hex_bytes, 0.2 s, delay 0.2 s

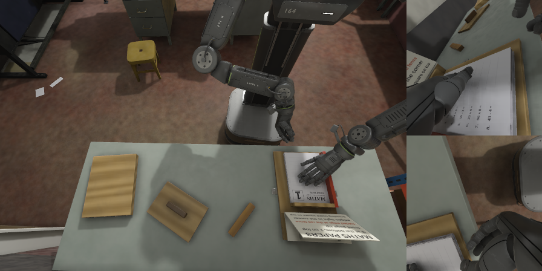R 307 699 293, 42 31 -85, -14 95 28, 14, tips 13 26 104, 17 53 105, 3 53 106, -11 53 102, -23 55 91. L 398 753 195, -5 100 -3, 81 6 59, 26, tips 47 -87 63, 22 -121 81, 5 -130 85, -15 -122 82, -33 -103 71. Base. Camera 1484, -4 91 41, 100 4 0

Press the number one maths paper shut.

800800800800800800D20800800800800800800800800800800800800800800800800800800800800800B148008008008008008007FE7E67DB800800800800800800800800800
